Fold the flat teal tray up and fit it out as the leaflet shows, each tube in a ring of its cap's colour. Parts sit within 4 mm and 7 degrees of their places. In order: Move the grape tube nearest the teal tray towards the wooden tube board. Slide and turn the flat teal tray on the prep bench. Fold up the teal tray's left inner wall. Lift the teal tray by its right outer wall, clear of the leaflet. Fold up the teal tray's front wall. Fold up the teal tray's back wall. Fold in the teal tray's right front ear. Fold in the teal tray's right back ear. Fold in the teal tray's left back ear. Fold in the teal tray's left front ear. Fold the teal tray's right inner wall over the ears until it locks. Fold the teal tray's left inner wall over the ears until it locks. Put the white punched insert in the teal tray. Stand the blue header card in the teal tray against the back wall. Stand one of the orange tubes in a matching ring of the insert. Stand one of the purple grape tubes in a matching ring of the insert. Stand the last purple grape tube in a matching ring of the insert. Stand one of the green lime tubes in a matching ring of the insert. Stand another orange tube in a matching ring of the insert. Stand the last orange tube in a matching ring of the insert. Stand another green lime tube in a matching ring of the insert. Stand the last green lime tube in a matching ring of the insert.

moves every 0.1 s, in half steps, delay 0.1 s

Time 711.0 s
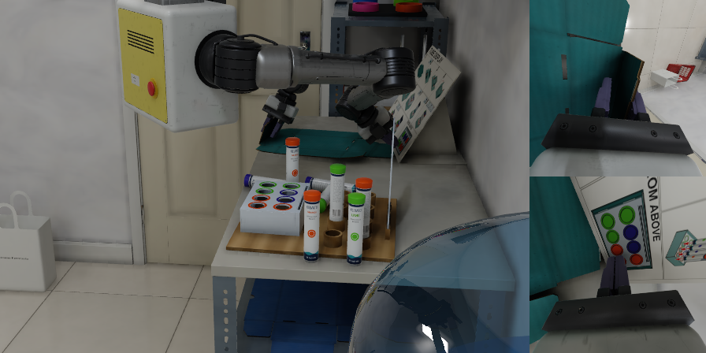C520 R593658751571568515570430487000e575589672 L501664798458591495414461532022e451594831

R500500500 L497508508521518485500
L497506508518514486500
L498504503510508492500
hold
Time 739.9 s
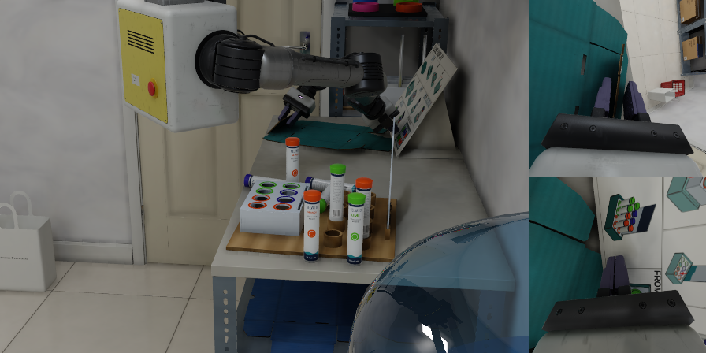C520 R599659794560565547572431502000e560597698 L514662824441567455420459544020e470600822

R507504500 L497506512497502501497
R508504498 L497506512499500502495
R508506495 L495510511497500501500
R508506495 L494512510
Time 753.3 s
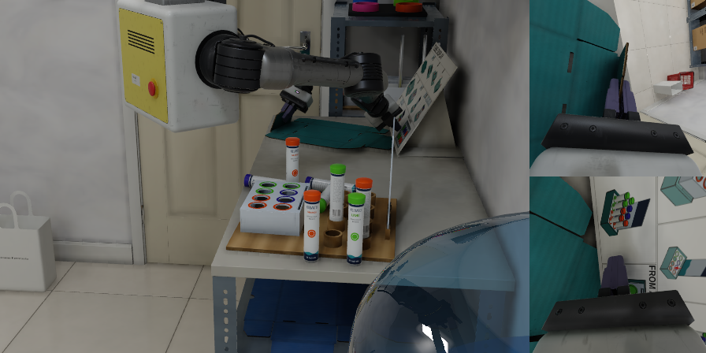C520 R601657795559565549573432503000e560597698 L513661832444572458419465548003e468599823

hold
hold
hold
hold
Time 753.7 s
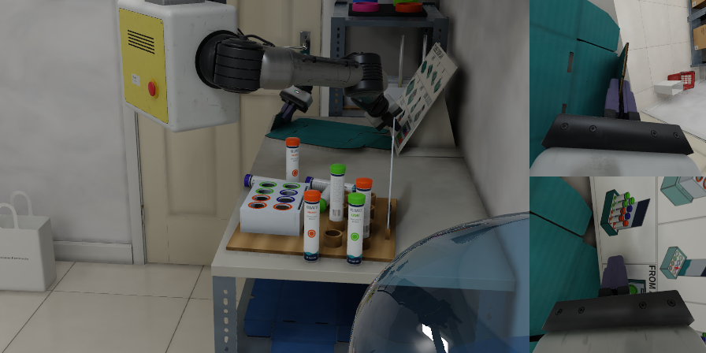C520 R601657795559565549573432503000e560597698 L513661832444572458419465548003e467599823

hold
hold
hold
hold
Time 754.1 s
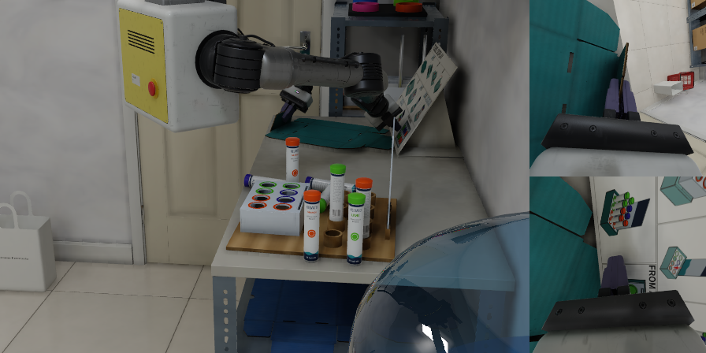C520 R601657796559565549573432503000e560597698 L513661832444572458419465548003e467599823

hold
hold
hold
hold
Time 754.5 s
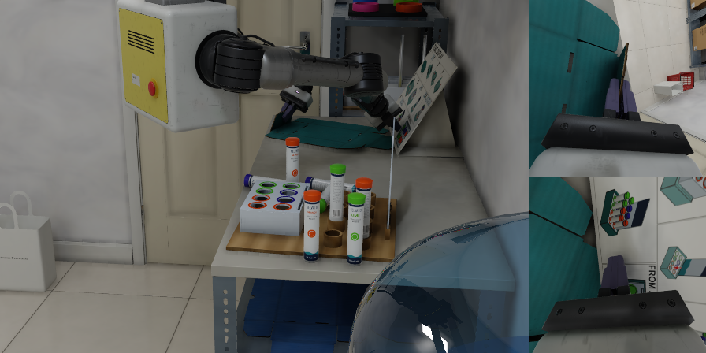C520 R601657796559565549573432503000e560597698 L513661832444571458419465548003e467599823

hold
hold
hold
L467522508
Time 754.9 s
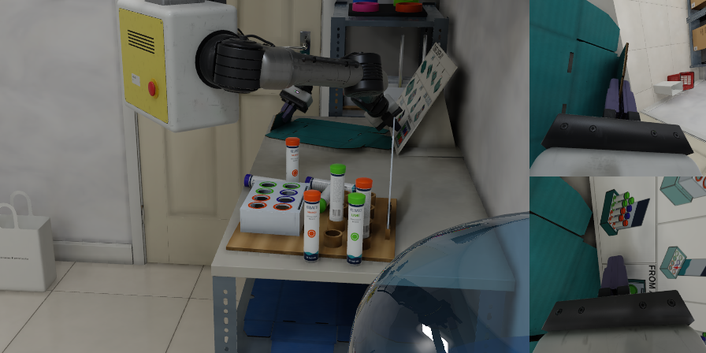C520 R601657796559565549573432503000e560597698 L513661832444572458419465548003e467599823

hold
hold
hold
hold
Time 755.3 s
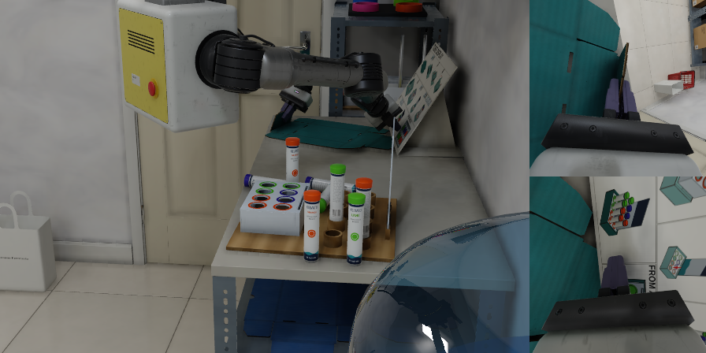C520 R601657796559565549573432503000e560597698 L513661832444572459419465548003e467599823

L467522508
hold
hold
hold
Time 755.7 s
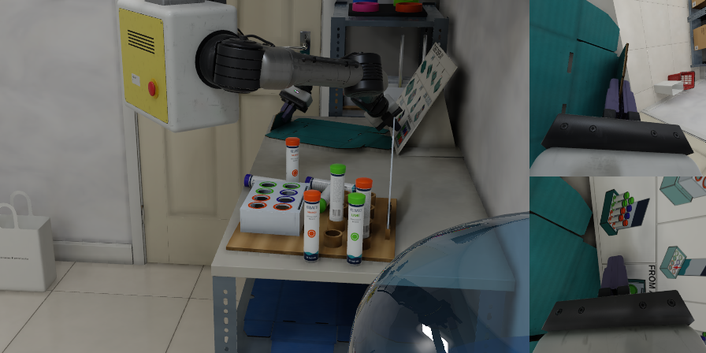C520 R601657796559565549573432503000e560597698 L513661832444572458419465548003e467598824

hold
L467522508
hold
hold
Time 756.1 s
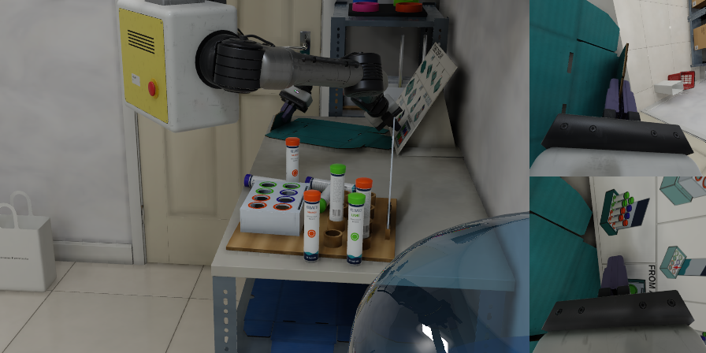C520 R601657796559565549573432503000e560597698 L513661832444572458419465548003e467598824

hold
hold
hold
hold
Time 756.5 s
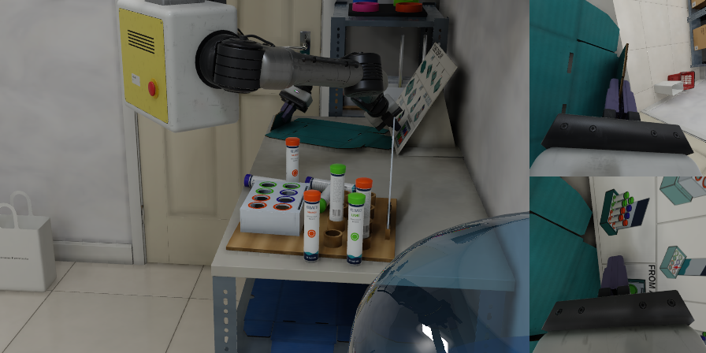C520 R601657796559565549573432503000e560597698 L513661832445572458419465548003e467598824

hold
hold
hold
hold
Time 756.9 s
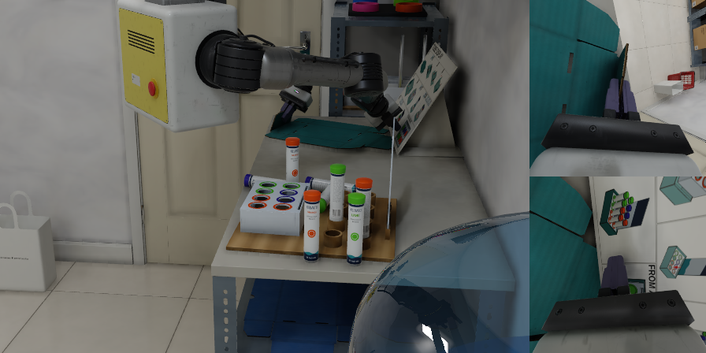C520 R601657796559565549573432503000e560597698 L513661832445572458419465548003e467598824

hold
hold
hold
hold
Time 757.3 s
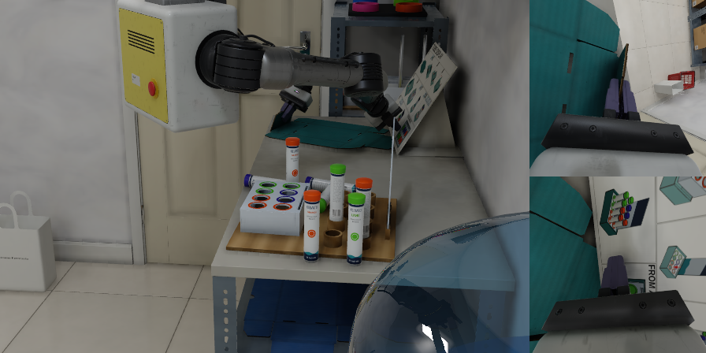C520 R601657796559565549573432503000e560597698 L513661832444572458419465548003e467598824

hold
L467522508
hold
hold
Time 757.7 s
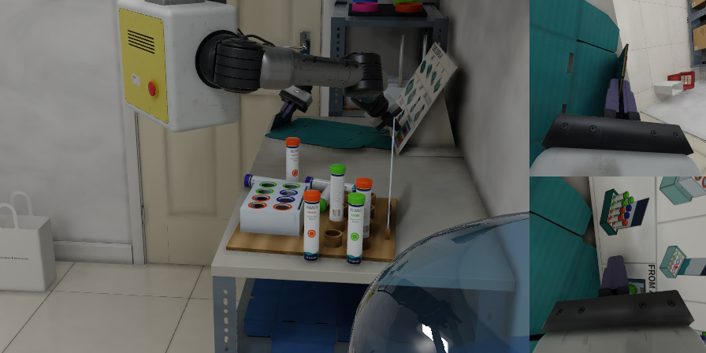C520 R601657796559565549573432503000e560597698 L513661832444572458419465548003e467598824

hold
hold
hold
hold
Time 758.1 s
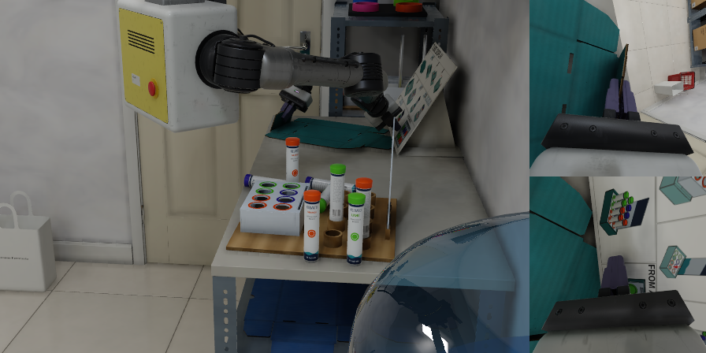C520 R601657796559565549573432503000e560597698 L513661832444571458419465548003e467599823

hold
L467520508
hold
hold
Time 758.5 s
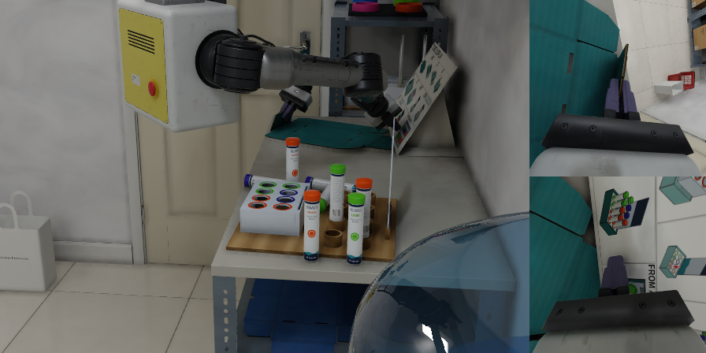C520 R601657796559565549573432503000e560597698 L513661833445572458419465548003e467598824

hold
hold
hold
hold
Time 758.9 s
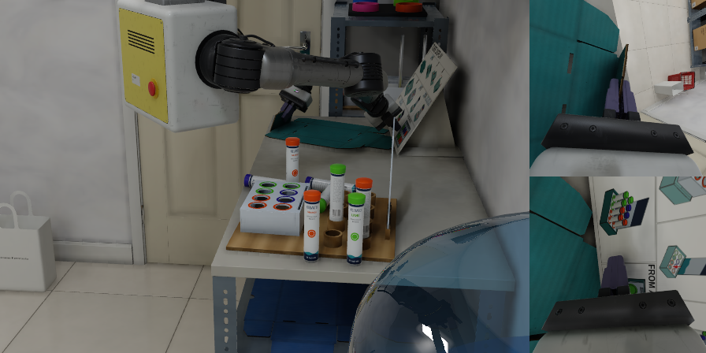C520 R601657796559565549573432503000e560597698 L513661832444572458419465548003e467598824

hold
hold
hold
hold
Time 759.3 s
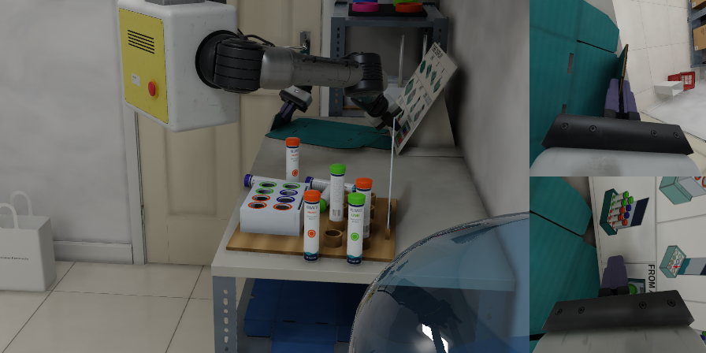C520 R600657796559565549573432503000e560597698 L513661833444572458419465548003e467598824

hold
hold
hold
hold
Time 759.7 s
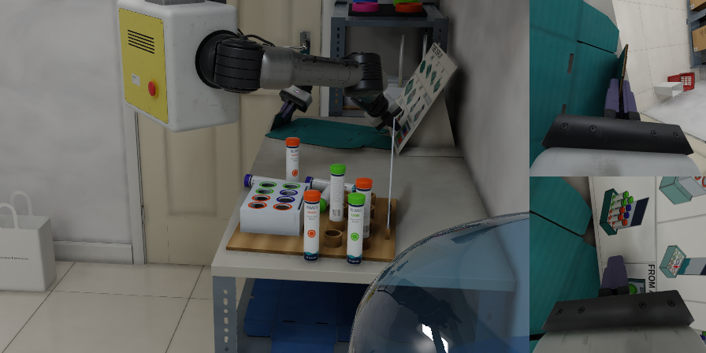C520 R600657796559565549573432503000e560597698 L513661833444572458419465548003e467598824

hold
hold
hold
R534520476
hold
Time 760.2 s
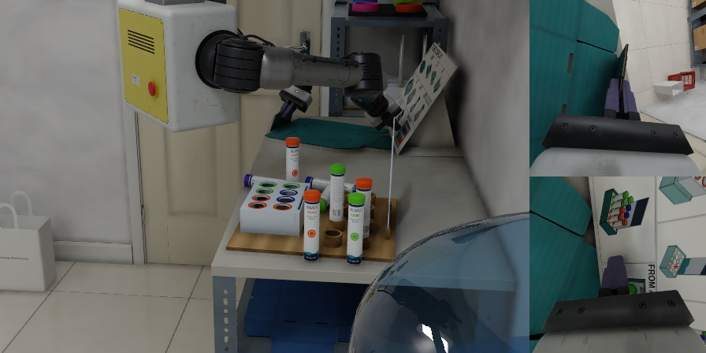C520 R600657796559565549573432503000e560597698 L512661833444572458419465548003e467599824

hold
L465520507
hold
hold
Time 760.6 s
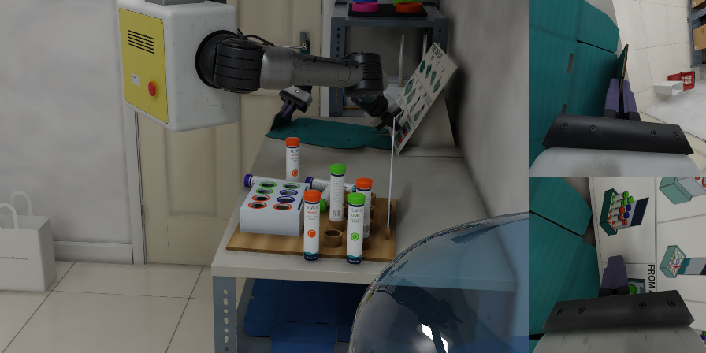C520 R600657796559565549573432503000e560597698 L512661832445572458419466548003e467598824

hold
hold
hold
R529516480 L472518506498498515500
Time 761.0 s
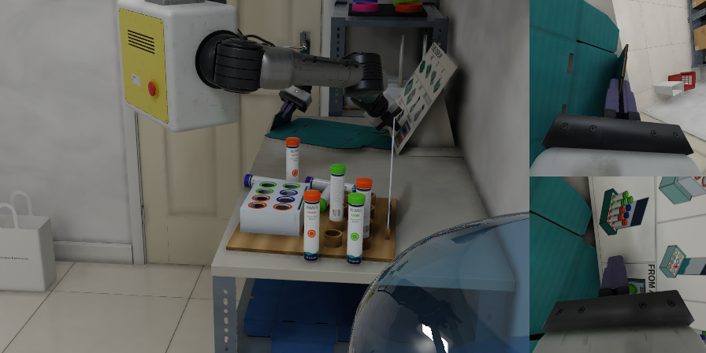C520 R600657796558565549573432503000e560597698 L512661832445572458419466548003e467598824

R522512483 L478516505498498511500
R516508489 L481512505496498510500
R510506492 L486510503497498508500
R505502496 L492508502499498506500
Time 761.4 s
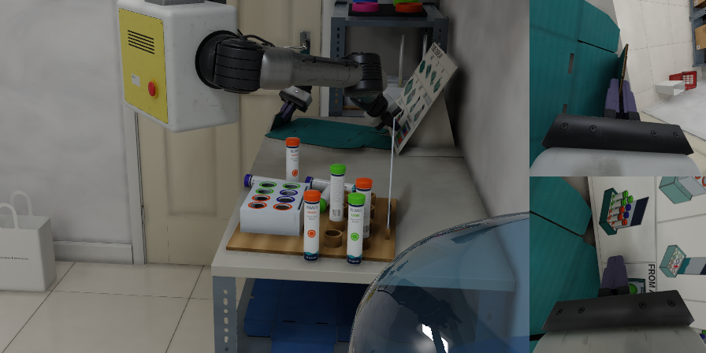C520 R600657796559565548573431503000e559597699 L512661832445572458419467548003e467598824

R501500498 L496506500498498503500
R498500492 L494506487499498502500
R495502481 L494506472e491494506
R494502475 L493506463
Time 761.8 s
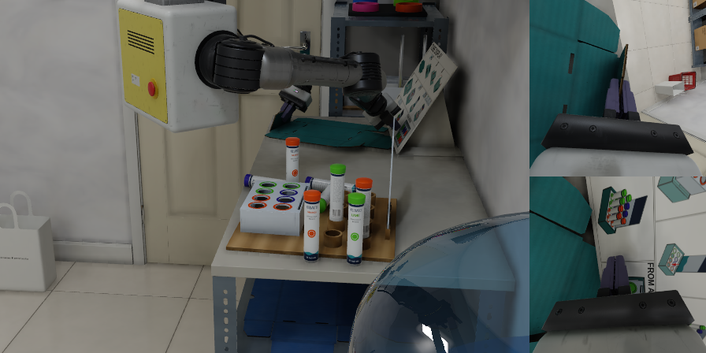C520 R600657795560565547572431502000e560596697 L512661831445572458419466547003e465598825

R494502475 L495506459
R496502476e515490483 L496506457
R495502478e513488482 L496506457497502501500
R496502476 L496506457
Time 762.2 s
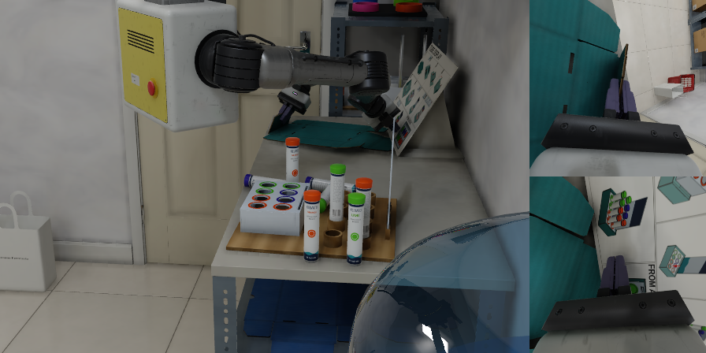C520 R599657790561565546572431502000e564594693 L511661824445572458419465547003e462597826

R494502475 L496504457
R493502477 L496504457
R495502478 L495504459
L495506459
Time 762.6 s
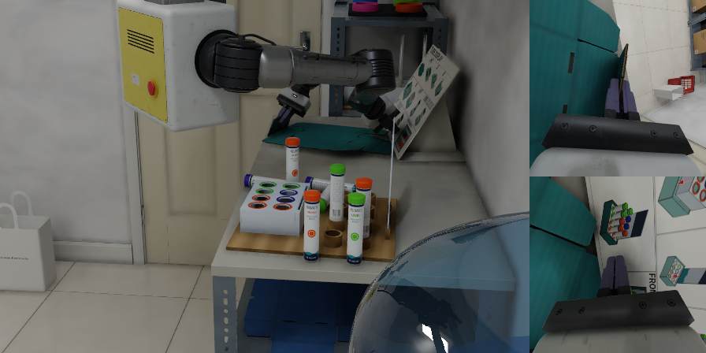C520 R597657785561565546572431502000e567593688 L510661816445572458419465547003e460597827

L495506459
L495504462
L496504465
L497504475
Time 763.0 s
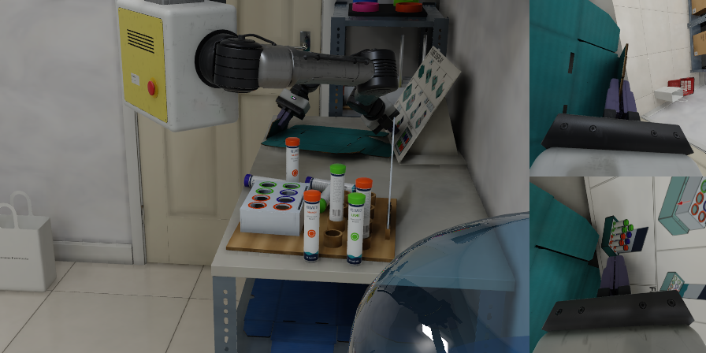C520 R597657784561565546572431502000e567593688 L509661809445572458419465547003e459597828

L500506486
hold
hold
hold
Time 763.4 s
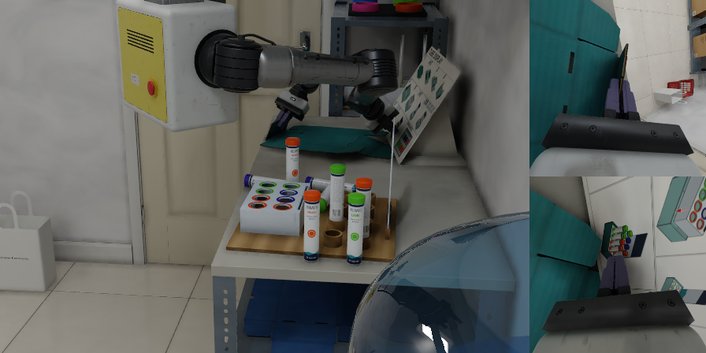C520 R597656784561565546572431502000e567593688 L509661807445572458418465546003e459597828

hold
hold
hold
L500504496
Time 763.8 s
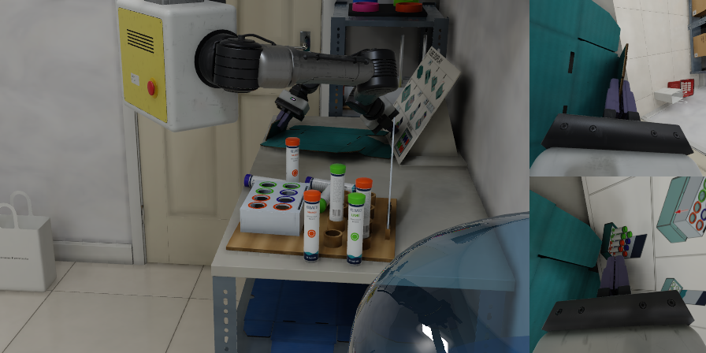C520 R597656784561565546572431502000e567593688 L509661807445572458419465546003e459597828

hold
hold
hold
hold
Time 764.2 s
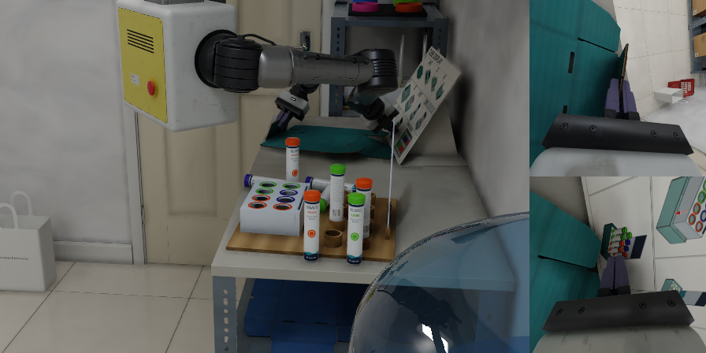C520 R597656784561565546572431502000e567593688 L509661807445572458419465546003e459597828

R501504503 L497504498 B500500499
R496504510500498500500 L493504500 B500500496
R491504518500496500500 L486504503496500500500 B500500492
R487502525502494501500 L480504506494498501500e484496507 B500500489
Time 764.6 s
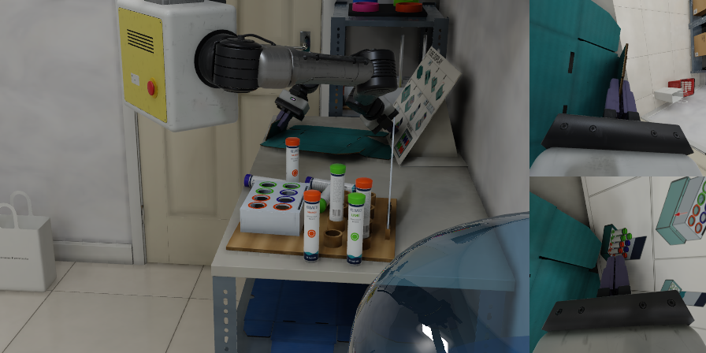C520 R597656784561565546572431502000e566593688 L509661807445573458419465546003e458597828

R484504530502494501500 L476504509494496501500 B500500486
R481504535500494500500 L472504511497496501500 B500500484
R476504539500492500500 L467504512497494501500 B500500481
R474502543500490500500 L464506513496494500500 B500500480
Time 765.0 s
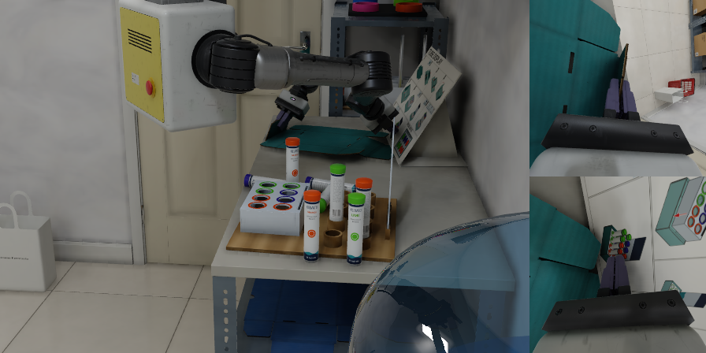C520 R597656784561564547572431502000e563594688 L509661807445572458419465546003e459596830

R473504544499490502500e476500539 L463506515496494500500 B500500479
R472504546499492502500 L463504515496492502500 B500500478
R471502548500492500500 L460504515496492502500 B500500477
R470504545500490500500 L461504514497492501500 B500500478
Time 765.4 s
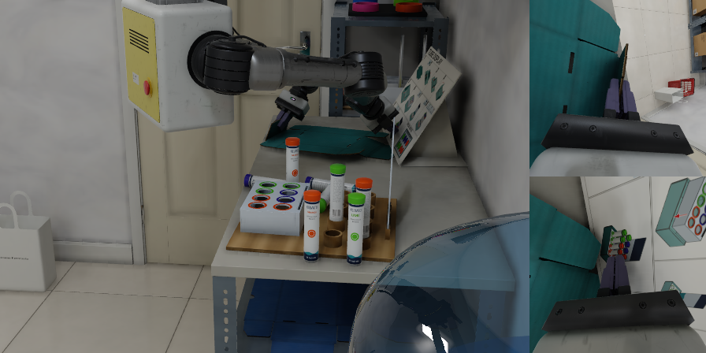C520 R597656784561565546572431502000e558595688 L509661807445572458419465547003e460595833

R474504543502490501500 L463506515496494500500 B500500479
R476502539502492501500 L466506514496494500500 B500500480
R478502536500494500500 L469504512496494500500 B500500482
R481504531500494500500 L473504509497496501500 B500500485
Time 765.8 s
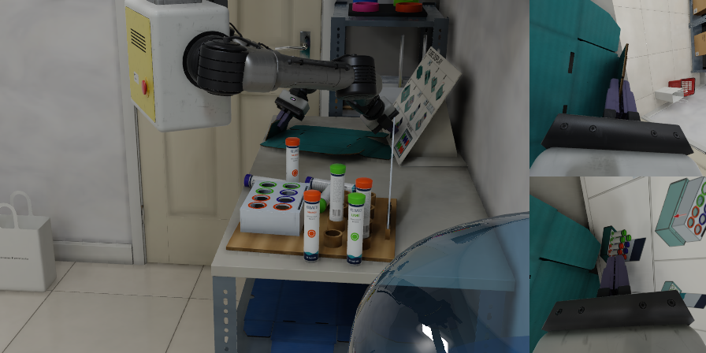C520 R597656784561565546572431501000e553597688 L509661807445572458419465547003e460594835

R486504527500494500500 L479504508497496501500 B500500487
R490504520500496500500 L483504504 B500500490
R494504513 L489504503496498500500 B500500493
R499502506500498500500 Le499494502
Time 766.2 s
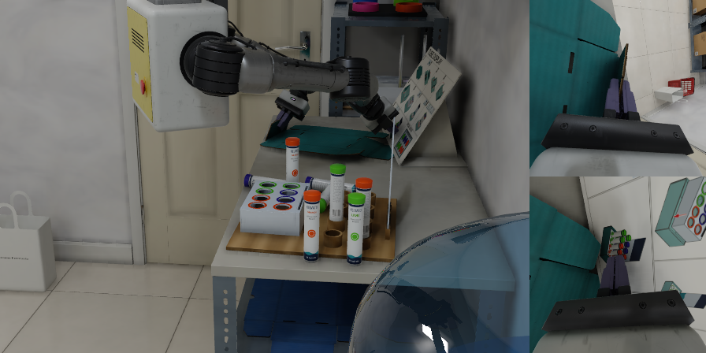C520 R597656784561564546572431501000e551598688 L509661807445572458419465547003e461594835

hold
L500504496
R504504500
hold
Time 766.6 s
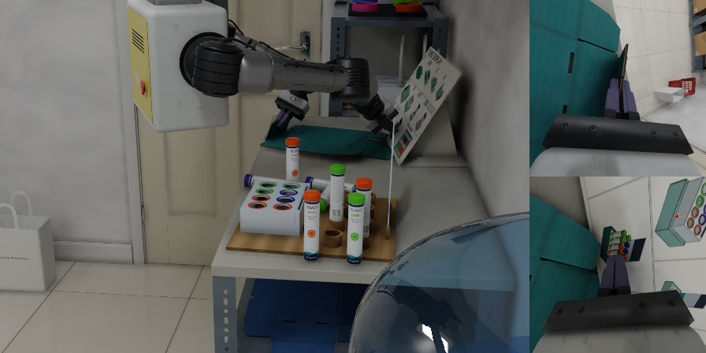C520 R597656784561564546572431502000e551598688 L509661807445572458419466547003e461593836

hold
R501500498500500500500 L501500498500500500500
hold
R506502499
R508504498 L499502497
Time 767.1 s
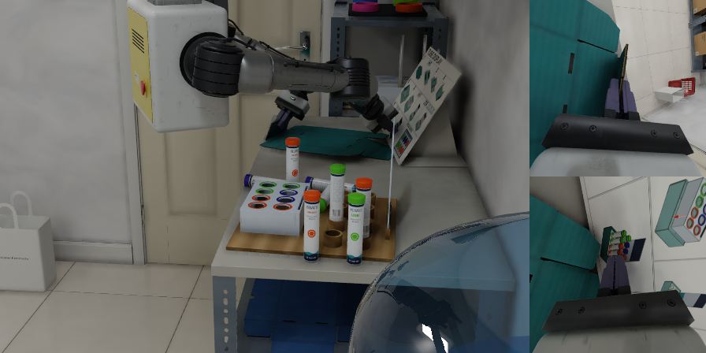C520 R596656784561564546572431502000e551598688 L509661807445572458419465547003e461593836

R508504498 L498502496
R511504497
R514506497 L497502493
R515506495 L497502493
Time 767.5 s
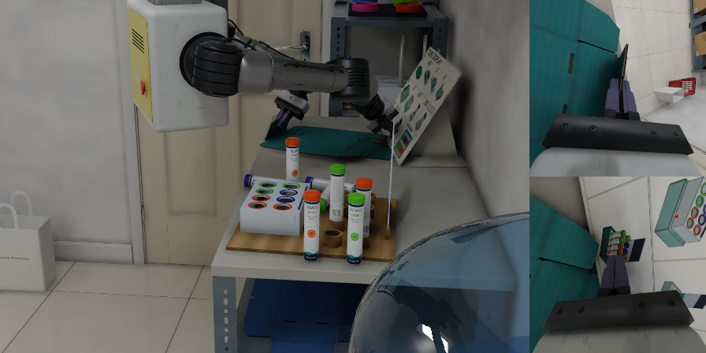C520 R597656784561564547572431502000e551598688 L509661807445573458419466547003e461593836

R518508494 L497502493
R519508493 L495502492
R521510492
R524510491 L495502492
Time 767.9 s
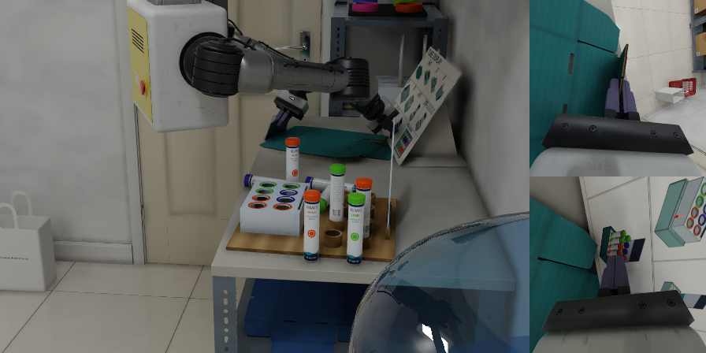C520 R597656784560564547572431502000e551598688 L508661807446573458418466547003e460592836

R525512490 L495502490
R526512488
R529514487 L494504491
R530514486 L494504491
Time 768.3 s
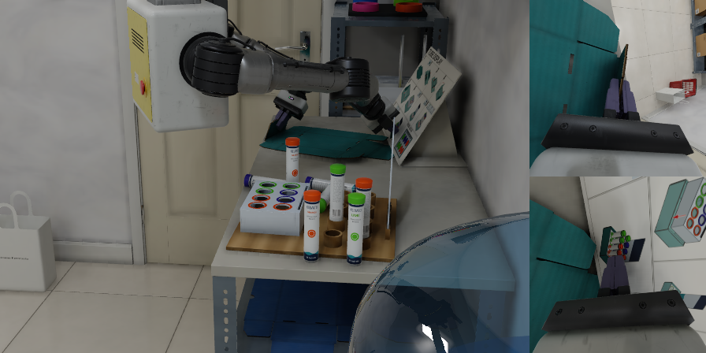C520 R597656784560564547572431502000e551598688 L508660806446573458418466546003e460592836

hold
hold
R528514485
hold
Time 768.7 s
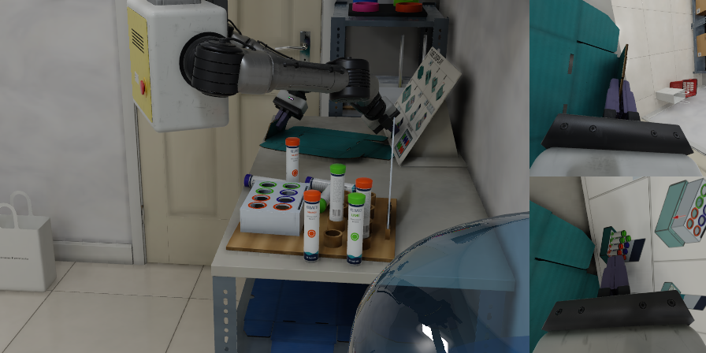C520 R597656784560564548572431502000e551598688 L508661806447573458418467546003e459592836

hold
hold
hold
hold
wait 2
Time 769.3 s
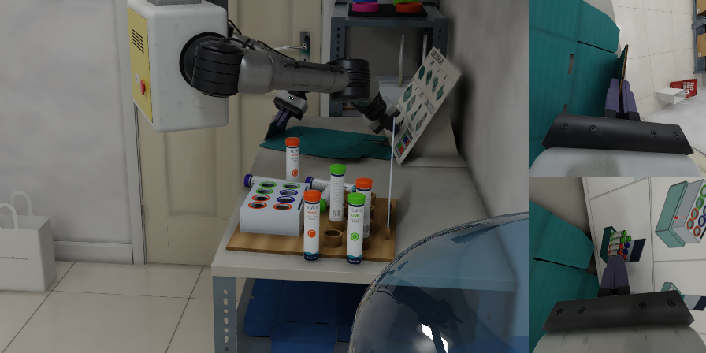C520 R598656784560564548572431502000e551598688 L508660806447573458418467546003e459592836

hold
L494504491
hold
R526514485 L492504490
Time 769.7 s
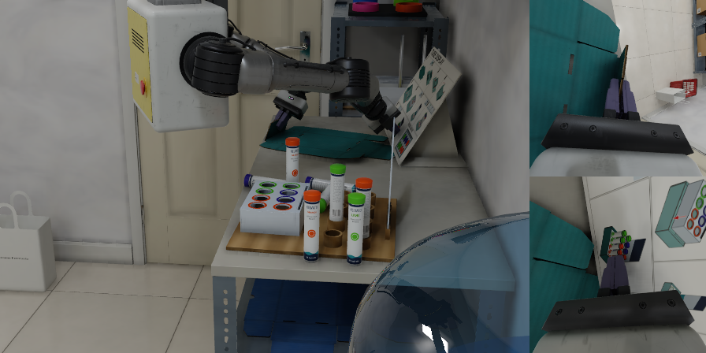C520 R598656784560564548572431502000e551598688 L508660806447574458418467546003e459592836

hold
R526514485 L492504490
L492504490
L490504489
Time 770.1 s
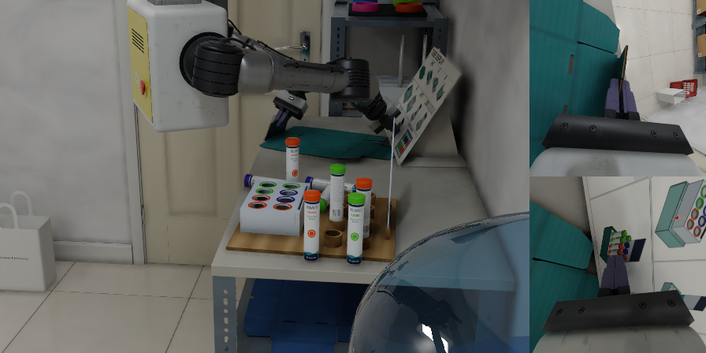C520 R598656784560564548572431502000e551598688 L508660805447574458417467546003e459592836

R528514485
hold
L489504491
hold
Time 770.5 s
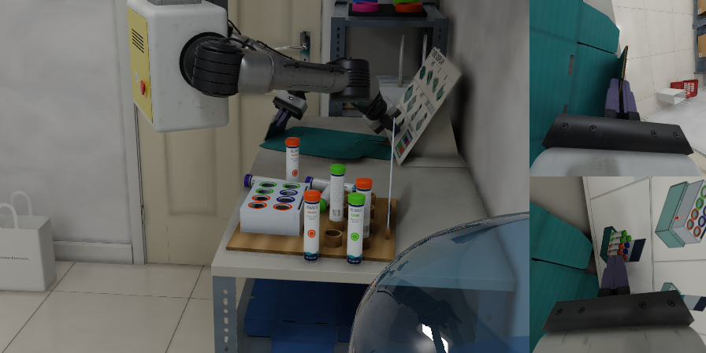C520 R598656784560564548572431502000e551598687 L508660805447574458417467545003e459592836

L489504491
R528514485 L489504491
L489506491
L489506491
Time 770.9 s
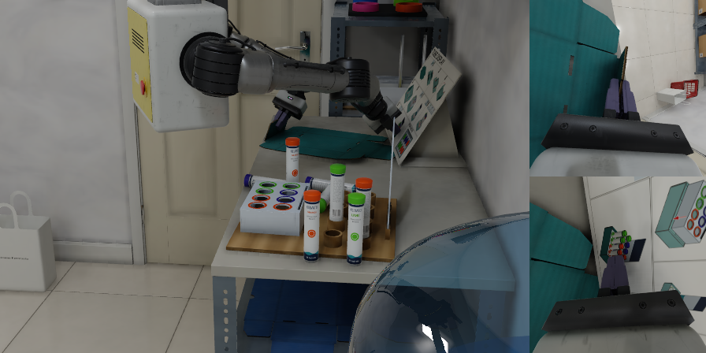C520 R598656784560564548572431502000e551598687 L507660805448574458417468545003e458592836

hold
hold
hold
hold
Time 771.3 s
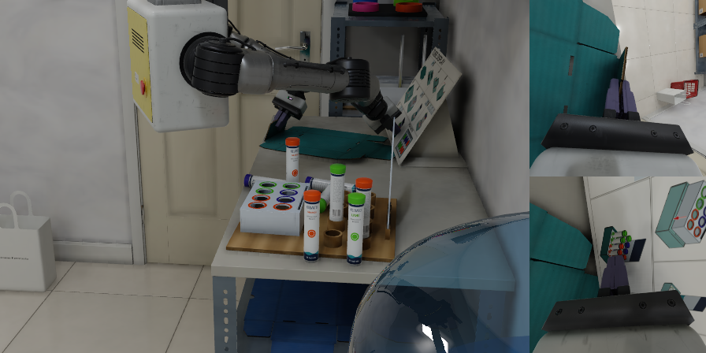C520 R598656784560564548572431502000e551598687 L507660804448574458417467545003e458592836

hold
R529514487 L489506491
hold
R530514486
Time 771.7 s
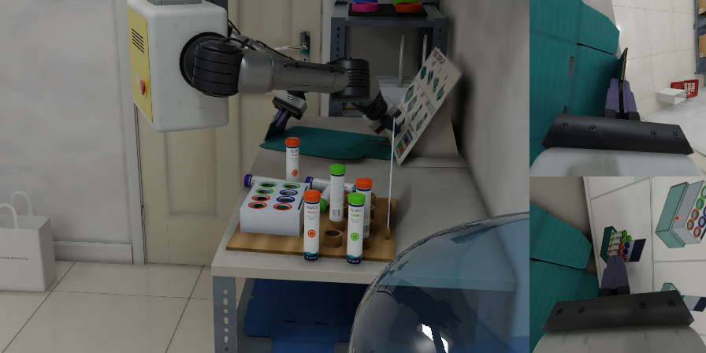C520 R598656784560565547572431502000e551598688 L507660804448574458417467545003e458592836

L489506491
hold
L489506491
R530514486 L489506491
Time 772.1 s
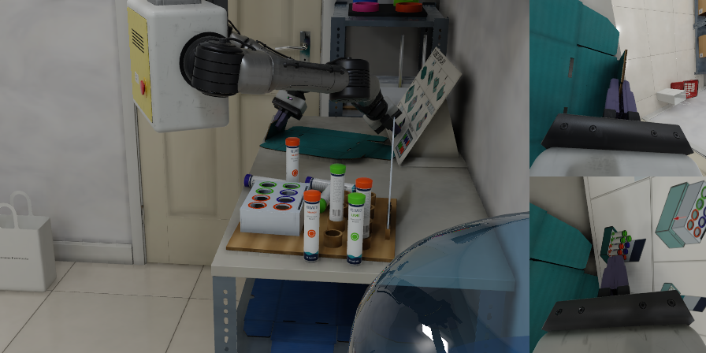C520 R599656784560565547573431502000e551598688 L507660804448574458417467545003e458592836

L489506491
L489506491
R530514486 L489504491
hold
